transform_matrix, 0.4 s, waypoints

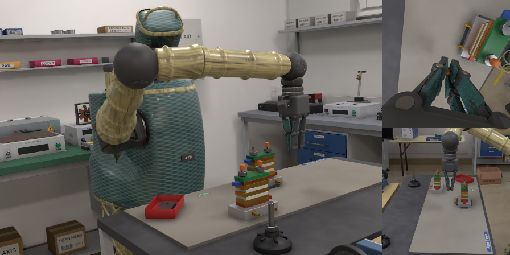R 626 90 144, 1 1 -100, -100 7 0, 7. Camera 1482 -972 410, -78 61 -15, 62 78 -6
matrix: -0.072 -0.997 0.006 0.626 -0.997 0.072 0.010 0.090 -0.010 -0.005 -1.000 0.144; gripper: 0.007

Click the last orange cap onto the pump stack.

matrix: -0.081 -0.997 -0.005 0.572 -0.997 0.081 0.004 0.029 -0.004 0.006 -1.000 0.179; gripper: 0.000
